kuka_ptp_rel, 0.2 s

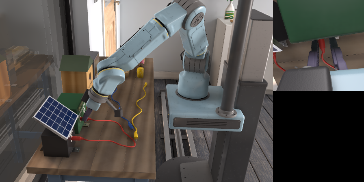R joints -75 45 -38 96 2 30 35, 497 422 57, 48 1 -88, 1 -100 0, 21. Torso joints 466. Base. Camera 287 1250 553, 4 -90 -43, -100 -5 2

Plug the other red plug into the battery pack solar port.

PTP_REL {A1 -1.51, A2 -1.76, A3 -0.75, A4 0.99, A5 -0.88, A6 0.81, A7 -0.24}
